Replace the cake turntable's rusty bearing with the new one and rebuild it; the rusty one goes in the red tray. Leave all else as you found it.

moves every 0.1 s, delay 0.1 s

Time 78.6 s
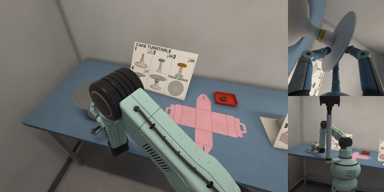C548 R441642365450492586504400493033t500476646i522512647m478512647e482562307 E480547

R517485467486500493500t500481500i515509500m484510500
R517478471486501492500t500471500i525515500m475515500
R515473474486501492500t500465500i531518500m469518500
R513473478487500493500t500463500i533519500m467519500
R509479485491500495500t500475500i526515499m474515499
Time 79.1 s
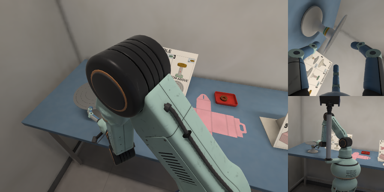C548 R450632349452521585490402518102t500440647i550529648m449529648e493536292 E480547

R506487490494500497500
R502494495t500493499
R500498499499500499500t500495499
Rt500498500
hold
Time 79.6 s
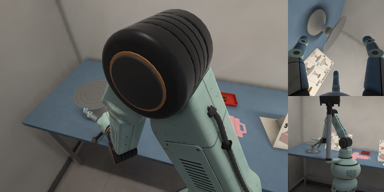C548 R453628345453530583485405526142t500417646i571541647m429541646e503525284 E480547

Rt500501500
hold
hold
hold
hold
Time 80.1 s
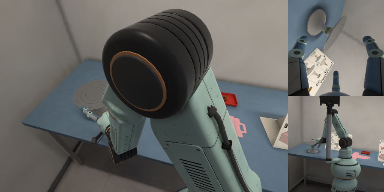C548 R453628345453530583485405526142t500418647i571541647m429541646e503525284 E480547

hold
hold
hold
hold
hold
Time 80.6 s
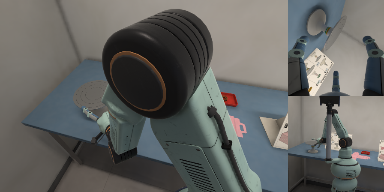C548 R453628345453530583485405526142t500418646i571541647m429541646e503525284 E480547

done
